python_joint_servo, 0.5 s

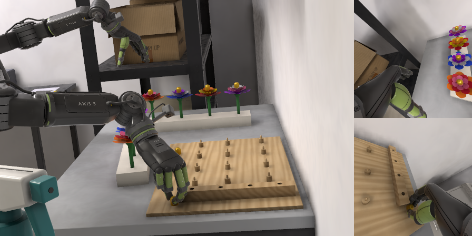R joints 107 109 -118 98 45 -73 84, 266 -694 29, 0 0 -100, 11 -99 0, 11, tips 15 34 124, 24 60 125, 6 60 125, -10 40 64, -21 39 57. L joints 99 12 -82 64 -116 79 -128, 646 36 235, 0 0 -100, -100 0 0, 96, tips 15 12 123, 21 -106 124, 4 -106 125, -13 -107 122, -28 -104 102. Torso joints 379. Base. Camera -356 -1619 482, 56 79 -24, 80 -59 -10
right.servo_j([1.874, 1.910, -2.059, 1.717, 0.780, -1.267, 1.470])
right.gripper.move(0.011)
right.move_thumb(0.015, 0.034, 0.124)
right.move_index(0.024, 0.060, 0.125)
right.move_middle(0.006, 0.060, 0.125)
right.move_ring(-0.010, 0.040, 0.064)
right.move_little(-0.021, 0.039, 0.057)
left.servo_j([1.722, 0.216, -1.433, 1.114, -2.018, 1.384, -2.235])
left.gripper.move(0.096)
left.move_thumb(0.015, 0.012, 0.123)
left.move_index(0.021, -0.106, 0.124)
left.move_middle(0.004, -0.106, 0.125)
left.move_ring(-0.013, -0.107, 0.122)
left.move_little(-0.028, -0.104, 0.102)
torso.move(0.379)
base.move(0.000, 0.000, 0.000)

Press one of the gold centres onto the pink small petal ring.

right.servo_j([1.867, 1.959, -1.882, 1.831, 0.826, -1.382, 1.326])
right.gripper.move(0.000)
right.move_thumb(0.016, 0.044, 0.121)
right.move_index(0.022, 0.055, 0.124)
right.move_middle(0.006, 0.054, 0.123)
right.move_ring(-0.010, 0.040, 0.058)
right.move_little(-0.020, 0.039, 0.053)
left.servo_j([1.722, 0.217, -1.432, 1.115, -2.018, 1.384, -2.234])
